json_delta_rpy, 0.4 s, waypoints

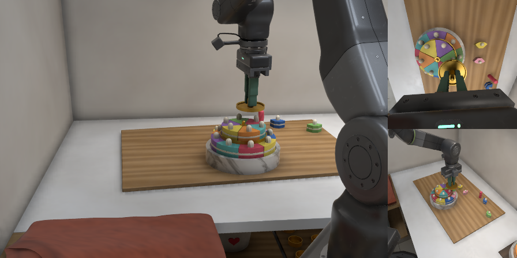R 475 -346 151, 0 -1 -100, 75 -66 0, 15. Base. Camera -46 599 462, 56 -76 -34, -80 -59 0

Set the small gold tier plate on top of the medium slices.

{"arm": {"position": {"x": -10.9, "y": 49.3, "z": -3.2}, "rotation": {"roll": 0.3, "pitch": 0.1, "yaw": 0.0}, "grip": 0.00}, "base": {"forward": -0.1, "left": -0.1, "turn_left": 0.0}}
